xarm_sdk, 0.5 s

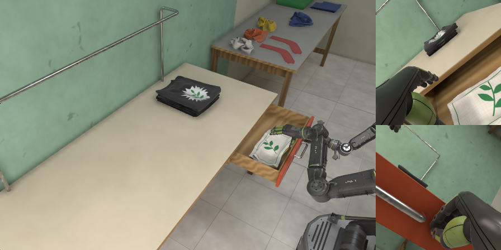R 458 -235 720, 82 0 -57, 57 0 82, 0, tips 14 39 124, 21 48 124, 4 46 123, -12 51 122, -28 53 109. L 548 20 868, 35 -3 -94, -93 8 -35, 96, tips 15 12 123, 21 -104 125, 4 -107 125, -13 -107 121, -28 -104 102. Base. Camera 318 1361 1968, 41 -66 -63, -84 -55 3
right.set_servo_cartesian([458.3, -235.2, 719.9, 125.0, 0.0, 90.1])
right.set_gripper_position(0)
right.move_thumb(14.1, 38.9, 123.6)
right.move_index(21.3, 48.0, 124.0)
right.move_middle(4.1, 46.1, 123.2)
right.move_ring(-12.3, 51.1, 121.6)
right.move_little(-27.9, 52.8, 109.3)
left.set_servo_cartesian([548.1, 19.6, 867.8, -159.7, 0.0, -94.9])
left.set_gripper_position(850)
left.move_thumb(15.0, 12.0, 123.1)
left.move_index(21.3, -104.5, 124.7)
left.move_middle(4.0, -106.6, 125.1)
left.move_ring(-12.6, -106.7, 121.4)
left.move_little(-28.1, -104.4, 102.2)
base.move(0.0, 0.0, 0.0)

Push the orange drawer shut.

right.set_servo_cartesian([514.2, -235.2, 718.5, 125.2, 0.1, 90.2])
right.move_thumb(14.1, 43.1, 122.4)
right.move_index(21.8, 49.9, 124.5)
right.move_middle(3.9, 49.5, 124.9)
right.move_ring(-12.3, 51.0, 121.6)
right.move_little(-27.8, 52.7, 109.3)
left.set_servo_cartesian([549.0, 19.6, 867.1, -159.9, 0.0, -94.9])
left.move_thumb(15.0, 12.1, 123.3)
left.move_index(21.3, -106.3, 124.7)
left.move_middle(4.1, -106.7, 125.1)
left.move_ring(-13.0, -106.0, 121.8)
left.move_little(-27.7, -104.2, 101.7)
base.move(-0.1, 0.0, 0.0)
